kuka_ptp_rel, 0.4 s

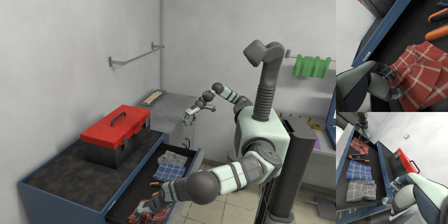R joints 147 110 62 138 72 -9 -86, 363 -305 1076, 17 12 -98, 80 56 20, 22, tips 13 22 104, 18 57 105, 3 56 105, -11 57 103. L joints 111 47 33 114 19 28 -50, 492 231 889, 0 0 -100, -98 20 0, 34, tips 13 -16 104, 18 -62 105, 3 -63 105, -11 -63 102. Torso joints 797. Base. Camera 302 894 1734, 14 -89 -44, -99 -16 2

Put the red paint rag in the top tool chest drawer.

R: GRIP(21.7)
L: GRIP(19.0)
L: SET_thumb({thumb_x 0.1, thumb_y -4.1, thumb_z 0.0})
L: SET_index({index_x 0.0, index_y 6.1, index_z 0.0})
L: SET_middle({middle_x 0.0, middle_y 6.1, middle_z 0.0})
L: SET_ring({ring_x 0.0, ring_y 7.4, ring_z 0.0})
